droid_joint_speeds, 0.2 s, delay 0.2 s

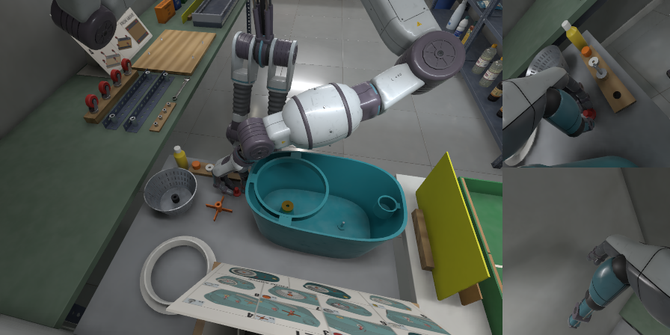R joints 75 14 -27 119 10 -102 99, 726 -32 779, 68 60 -43, 70 -71 11, 119, tips 21 -14 152, 30 130 154, 6 130 155. L joints 57 48 -78 103 65 -52 -30, 546 141 37, 4 22 -97, -17 96 21, 20, tips 22 -38 153, 33 -78 155, 9 -78 154. Torso joints 551. Camera 973 385 749, -57 -26 -78, -38 92 -2

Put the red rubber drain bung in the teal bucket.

[0.00, 0.00, 0.00, 0.00, 0.00, 0.00, 0.00, 0.00, 0.000, 0.000, 0.000, 0.000, 0.000, 0.000, 0.000, 0.000, 0.000, 0.00, 0.00, 0.00, 0.00, 0.00, 0.00, 0.00, 0.95, 0.001, -0.007, 0.000, 0.000, 0.010, 0.001, 0.000, 0.015, 0.000, 0.000]
